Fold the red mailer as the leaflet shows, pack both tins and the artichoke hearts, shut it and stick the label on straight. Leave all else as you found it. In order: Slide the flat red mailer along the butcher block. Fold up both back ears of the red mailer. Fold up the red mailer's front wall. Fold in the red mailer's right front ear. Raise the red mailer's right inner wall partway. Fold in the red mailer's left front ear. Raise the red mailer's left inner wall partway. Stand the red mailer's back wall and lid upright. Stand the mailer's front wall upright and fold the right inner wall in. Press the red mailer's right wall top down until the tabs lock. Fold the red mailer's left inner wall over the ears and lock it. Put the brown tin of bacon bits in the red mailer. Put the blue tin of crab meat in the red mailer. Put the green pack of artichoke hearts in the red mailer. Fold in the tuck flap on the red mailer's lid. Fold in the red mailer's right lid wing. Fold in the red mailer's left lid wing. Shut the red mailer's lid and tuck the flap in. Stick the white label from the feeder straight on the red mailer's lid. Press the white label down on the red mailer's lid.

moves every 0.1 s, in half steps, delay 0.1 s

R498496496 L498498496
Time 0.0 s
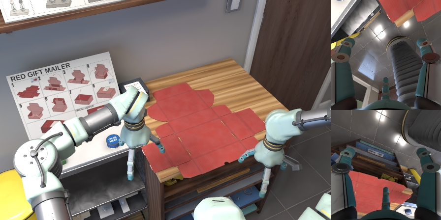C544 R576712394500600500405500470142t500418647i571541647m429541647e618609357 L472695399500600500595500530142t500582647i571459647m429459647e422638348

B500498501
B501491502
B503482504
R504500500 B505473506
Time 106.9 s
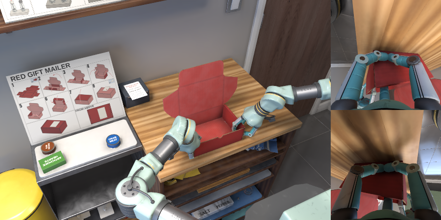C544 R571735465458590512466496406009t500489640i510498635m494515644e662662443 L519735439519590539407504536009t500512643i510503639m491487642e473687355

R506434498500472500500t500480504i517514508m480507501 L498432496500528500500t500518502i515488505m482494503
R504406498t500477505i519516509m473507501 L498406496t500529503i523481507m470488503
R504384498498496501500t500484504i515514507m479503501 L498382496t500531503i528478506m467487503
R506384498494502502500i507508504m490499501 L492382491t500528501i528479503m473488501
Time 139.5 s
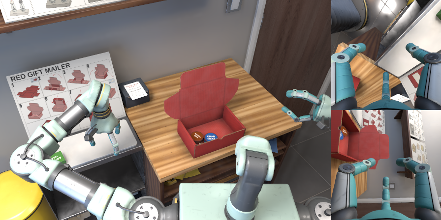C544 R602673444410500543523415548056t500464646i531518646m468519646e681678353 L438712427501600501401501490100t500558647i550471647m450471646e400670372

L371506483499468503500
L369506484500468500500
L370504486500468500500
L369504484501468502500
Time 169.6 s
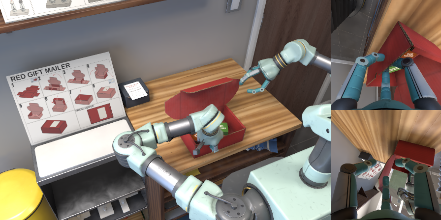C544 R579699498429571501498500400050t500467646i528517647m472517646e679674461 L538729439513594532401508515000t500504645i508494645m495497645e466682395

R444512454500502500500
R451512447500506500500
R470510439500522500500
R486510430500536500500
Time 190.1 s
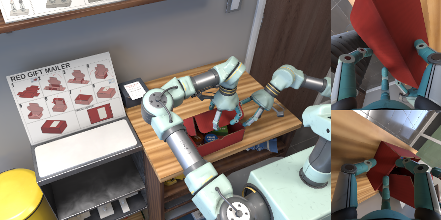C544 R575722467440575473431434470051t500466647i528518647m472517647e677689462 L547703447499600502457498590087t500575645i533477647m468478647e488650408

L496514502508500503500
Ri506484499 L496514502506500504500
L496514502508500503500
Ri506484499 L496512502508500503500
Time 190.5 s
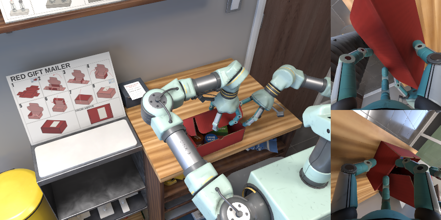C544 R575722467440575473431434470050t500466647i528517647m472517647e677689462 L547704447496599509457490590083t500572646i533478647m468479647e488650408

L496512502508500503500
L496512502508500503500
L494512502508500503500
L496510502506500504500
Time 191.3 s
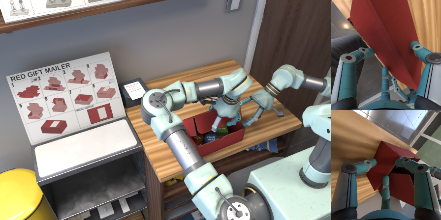C544 R575722467440575473431434470050t500466647i529517646m472517647e677689462 L546706448491598520458478588077t500568647i532480646m470481646e488650408

Ri506484500
hold
L497502499497500499500t500488500i491506500m509507500
Lt500479499i492507501m508508501
Li493507501
Lt500482500i497506500m504506500
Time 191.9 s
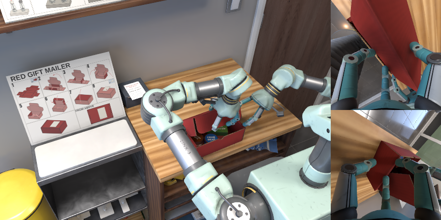C544 R575722467440575473431434471051t500466647i529517647m472517647e677689462 L546706449491598520458478588071t500564646i528481648m473482648e488650408

Ri506484499 Lt500485501i498507500
Lt500486501i499506500m502506499
L500502496t500487501i500506500
hold
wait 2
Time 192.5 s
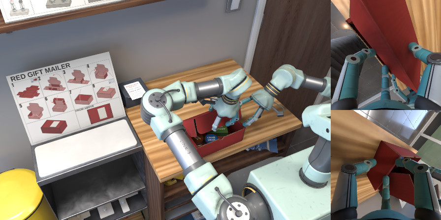C544 R575722467440575473431434470051t500466647i529517647m472517647e677689462 L546706449490597520457478588070t500563645i528481649m473482649e488650408

L501510491503502503500
L503518488511502506500
L506528482519502509500
L507530482521500508500
L506534484522500510500
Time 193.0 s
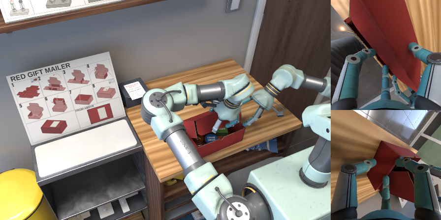C544 R575722467440575473431434471051t500466647i529517647m472517647e677689462 L546709448487596527459470586070t500563645i528482649m472483649e488650408

L505532487520500511500
L502528490515500509500
Ri506484499 L501520493
L499514494495502498500
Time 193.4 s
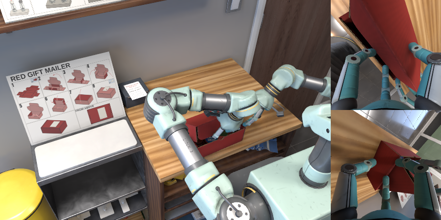C544 R575722467440575473431434470050t500466647i529517646m472517647e677689462 L547714446480590539461456581069t500563645i528482649m473483649e491650410

L499508494486502493500
L501506493478502490500
L501508493476500489500
L502510495478500490500
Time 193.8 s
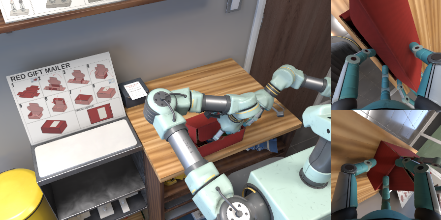C544 R575722467440575473431434470050t500466647i529516646m472517647e677689462 L547715446482591537461458582071t500565645i528481650m473482649e490652410

Ri506484500
L499510498
L497510499t500482502
Lm501508499
hold
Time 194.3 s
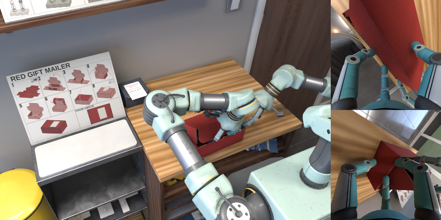C544 R575722466440575473431434470050t500466647i528516647m472517647e677689462 L548714445484593533459464584074t500567644i528479650m473480650e489653410

L496510502498502501500
L495508504504502505500
Ri507485500 L495508504509500507500
L497504503509500507500
Ri507485499 L498500501
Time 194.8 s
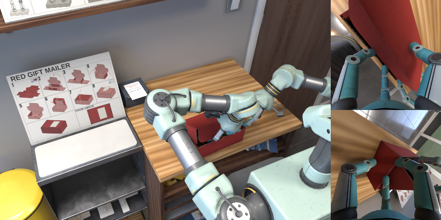C544 R575722467440575473431434470050t500466647i529516647m472517647e677689462 L547715446482591538461458582072t500564645i528480650m473481650e490652410

L497492499496502500500
L496480502484500494500
L495472504477500488500
L497476503478500490500
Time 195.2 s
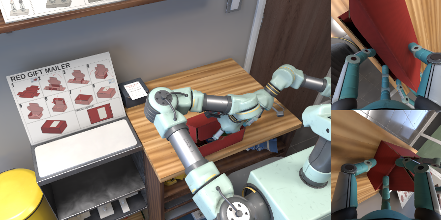C544 R575722467440575473431434471051t500466647i529517646m472517647e677689462 L547714446480590539461456581069t500562645i528481650m473483650e491650410

Ri506484500
Ri505484500 L498496496
hold
hold
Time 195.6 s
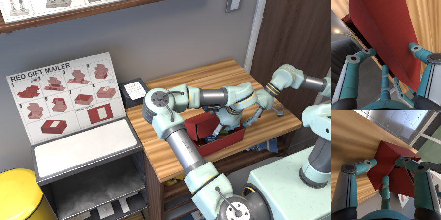C544 R575722467440575473431434471051t500466647i529517647m472517647e677689462 L547711447484594532459465584069t500563645i528482650m473483650e489650409

Lm485491500
Ri505484499
Lm484490500
L500500496497502499500i500508499
Lm499499500
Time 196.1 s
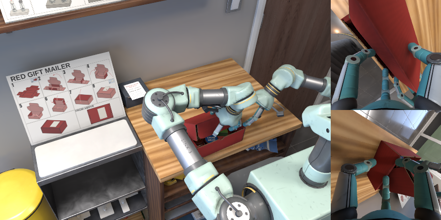C544 R575722467440575473431434471051t500466647i529517647m472517647e677689462 L547711447484594532459465584080t500562645i528480650m459475650e489650409

Lm502502500
hold
hold
hold
L498498494498506490500
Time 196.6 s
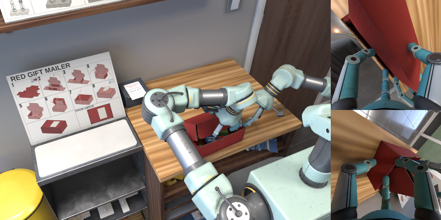C544 R575722467440575473431434470050t500466647i529516647m472517647e677689462 L547711447485594532459465584081t500562645i528480650m458475650e489650409

L495496493500510480500
L492494492501512471500
L493494494501514471500
L496496495500510478500
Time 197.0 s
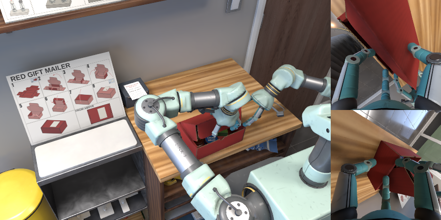C544 R575722467440575473431434471050t500466647i529516647m472517647e677689462 L546710447497594533459468586080t500561646i528480650m458475650e483654406

Ri505485499
hold
hold
Lt500499500i515491500m516511497
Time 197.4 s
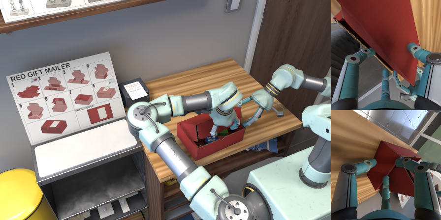C544 R575722467440575473431434470051t500466647i529517646m472517647e677689462 L546710447505594534459471587080t500561646i529480650m458475650e478659403

Lt500500499i517490500m515510499
Lt500499500i518489500m514509499
Lt500499500i518491498m512507499
L497498499t500499501i514495498m512507499
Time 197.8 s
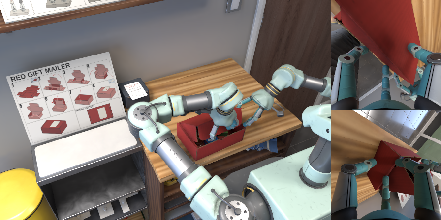C544 R575722467440575473431434470050t500466647i529517646m472517647e677689462 L546710446505594533460472587082t500561645i545470650m473484649e478659403

Li500502499m512508498
Ri504485500 Li491506501m512509497
hold
hold
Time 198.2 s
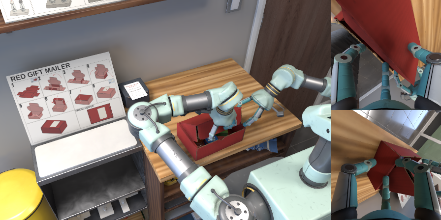C544 R575722467440575473431434470050t500466647i529517646m472517647e677689462 L546710446505594533460472587076t500562646i547470649m483489648e478659403

hold
hold
L501506497500498511500
L504512494498494520500
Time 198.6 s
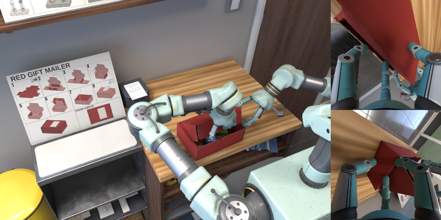C544 R575722467440575473431434470050t500466647i529516647m472517647e677689462 L546710446505594533460471587071t500562646i544472650m485490648e478659403

L507518491500492530500
Ri505485499 L507520491503490532500
L507524491504490531500
L507524491502488530500
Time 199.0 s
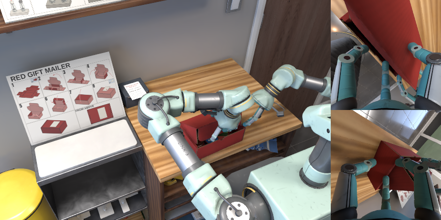C544 R575722467440575473431434471050t500466647i529517647m472517647e677689462 L547713445487593534462464585071t500562646i544472650m487491647e485653408

L507518491492490521500
L507510491481492512500
L504504490473494498500i497501500m500501499
L504502490469498489500m499502499
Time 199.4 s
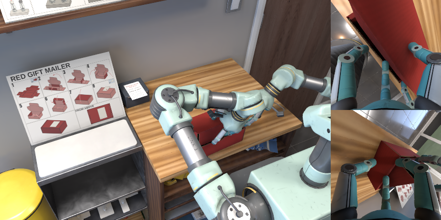C544 R575722467440575473431434471051t500466647i529517646m472517647e677689462 L548716444474593528461464585071t500563646i544473650m487491647e495650413

L502502490467500479500m498503499
L501502491467502473500m499505499
L499504492466502471500m500501500
Ri504485499 L498504494468502470500m501499501
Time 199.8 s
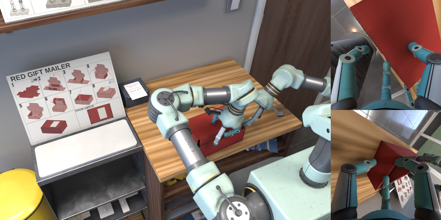C544 R575722467440575473431434471051t500466647i529517646m472517647e677689462 L549716442485598509458485590069t500563646i541473650m486495646e493653413

L498504496476500480500m501498501
L499502498488500488500
hold
Ri504485500
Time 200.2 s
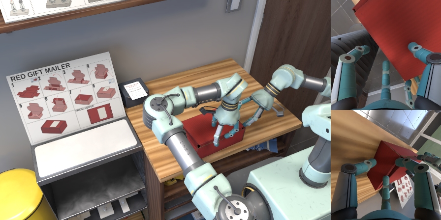C544 R575722467440575473431434470051t500466647i529517646m472517647e677689462 L549717441497600497458501591069t500563646i541473650m486493647e489658412

R499498498500500500500 L499498498
hold
hold
Ri500498500
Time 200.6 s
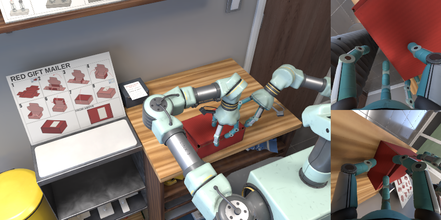C544 R575722467440575472431434471050t500466647i533504647m472517647e677689462 L549717442497600497458501591068t500562646i541473650m486493647e488659412

Ri497510500
Ri496513500
R498502496504500498500 L497502499485500491500
R498508494506500498500i500505500 L496506502467500479500
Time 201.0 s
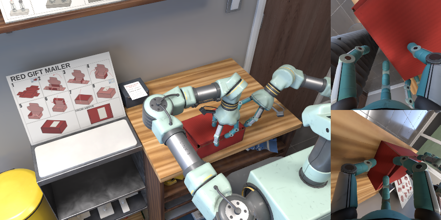C544 R575722467440575473431434471049t500466647i529512646m472517647e677689462 L549717441497600497458502591068t500562646i541473650m486493647e488659411

R498510494506500498500i500504500 L495508504464500476500
Ri500503501 L496508502473500483500
R495508498i501502502
R495506498
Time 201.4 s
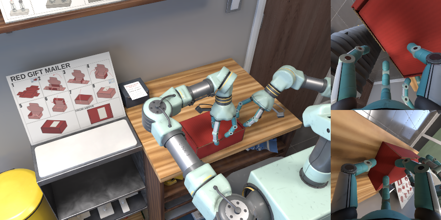C544 R576723466441576474430435469050t500466647i527516645m472517647e677689462 L549717442508598481459520589067t500561645i541473650m487493647e488662412

hold
Ri502501502
L498512496
Rt500502500m501499500 Lt500493501i505498498m494496500
R495486498t500505500i498498502m503498500 L498492496t500485501i503501496m481488499
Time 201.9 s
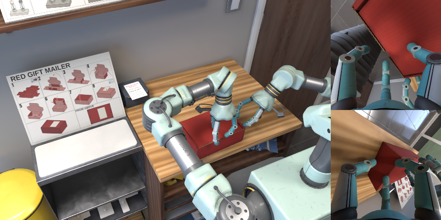C544 R576723466441576474430435469050t500467647i528517646m472517647e677689462 L549717442507598481459520589067t500561645i541473650m486493647e488662412

R500458500504500498500t500504500i498498501 L498462496t500484501i500503497m481489500
R496434506510488498500t500502499i499499500 L483440505500502500500t500485501i494506498m486492500
R493424509519472498500t500501500i498499500 L458430520513500505500t500489500i490506499
R484436513527456497500 L428450535524500511500t500495500i491505500
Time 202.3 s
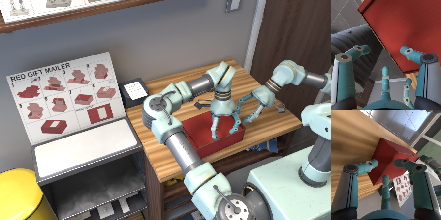C544 R576716468442577474431437465043t500471646i526515646m475515647e676686463 L547711443508598480459521589068t500544647i540477647m468482647e488659411

R476454515532450497500 L404476550532498515500t500496500i496502500
R473468518533446497500 L391494560536500517500m502501500
R471476519533446497500 L387502566538498519500t500494499i495503499m507504498
R473478518533446497500 L388502565540500518500t500499500i499501500m499500500
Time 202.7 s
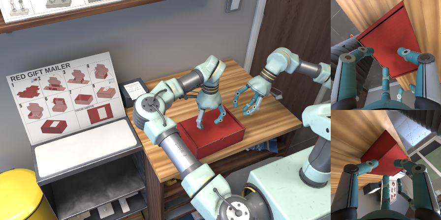C544 R572709471451583473446447435042t500471647i525515647m475515647e667678467 L531707453499600499458501591060t500538647i534480647m468481647e482652405

R474478515533446497500 L389502562540498518500m498499500
R473478514533446497500 L389502560540500518500
R471480514533446497500 L389502560541498520500
R471480514533446497500 L388504563541498520500
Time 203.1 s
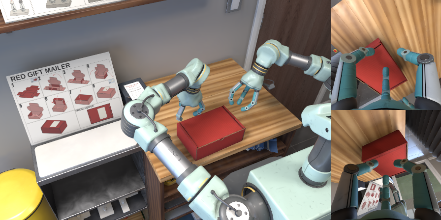C544 R568706474461589476470463412042t500471647i525515647m475515647e658670469 L511707465489597522459475588059t500537647i533481646m468482646e474652398

R472480516533446497500 L389506562541498520500
R472480516533446497500 L390506564540498518500
R474480515532446497500 L389506562540500518500
R481484510525460498500 L392506563538500519500
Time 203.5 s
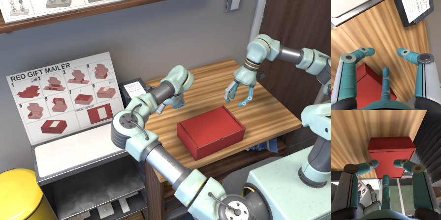C544 R563703478470594482501482402042t500471647i525515647m475515647e648663470 L491708477478587544462451578059t500538647i533481647m467481646e467657392

L398512561537500517500
R497496499 L414524558530498513500
R501498497500498500500 L434540554524498510500
L453554548
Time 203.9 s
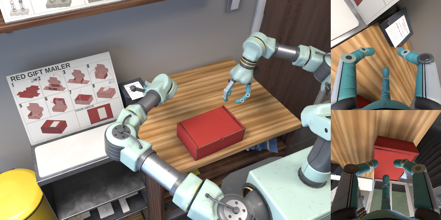C544 R561701479473595487514490401042t500471647i525515647m475515647e644659470 L474711488470574560467433567059t500538647i533481647m467481646e462665388

L470564543508500503500
L484550529
L495528513
hold
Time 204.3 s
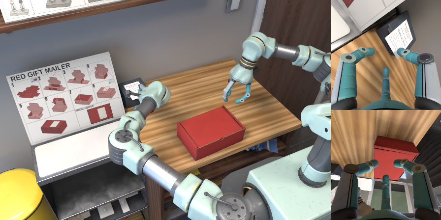C544 R561701479473595486515490402042t500471647i525515647m475515647e644659470 L468721496469571563468430564059t500538647i533481647m467481646e463674391

hold
hold
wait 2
L502498499
R502500499 L503496501
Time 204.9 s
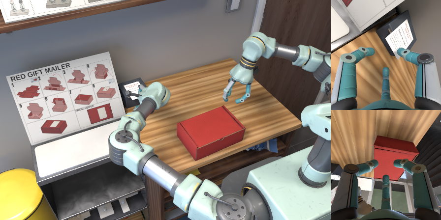C544 R561701479473595486515490402042t500471647i525515647m475515647e644659470 L468722496469571563468429563059t500538647i533481647m467481646e463675391

hold
hold
L502496499
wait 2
L495502513t500495500i496502500m504502500
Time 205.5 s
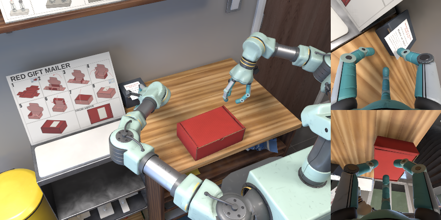C544 R561702479473595486515490402042t500471647i525515647m475515647e644659470 L468722496469571563468429563059t500538647i533481647m467481646e464675392

L487506530
L480510541t500495500i496502500m504502500
L479508544t500495500i496502500m504502500
L481502536t500495500i496502500m504502500
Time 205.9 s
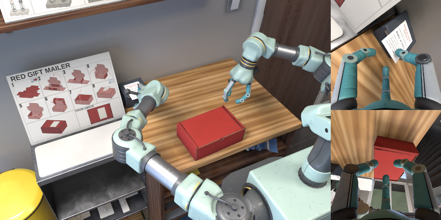C544 R561702479473595486515490402042t500471647i525515647m475515647e644659470 L466723500469571563468430563051t500533647i529483646m471483646e466677395

L486498528t500495500i496502500m504502500
L492496517t500495500i496502500m504502500
L497496508t500495500i496502500m504502500
L500494500t500495500i496502500m504502500
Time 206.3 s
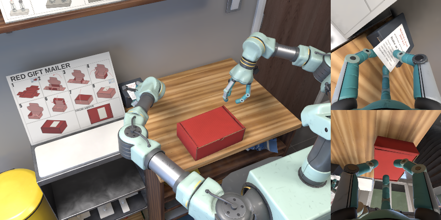C544 R561702479473595486515490402042t500471647i525515647m475515647e644659470 L463724506469571563468430563040t500527647i525485646m475485646e470678399

L501492497t500495500i496502500m504502500
L501490497t500495500i496503500m504502500
L501488497t500495500i496503500m504502500
L501486497t500495500i496503500m504503500
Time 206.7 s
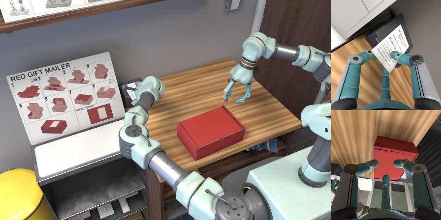C544 R561702479473595486515490402042t500471647i525515647m475515647e644659470 L463723507469571563468429563029t500520647i520488647m480488646e470678399

L501486497t500495500i496502500m504503500
L501486497t500495500i496502500m504503500
L501486497t500495500i496502500m504502500
L503486497t500495500i496502500m504502500
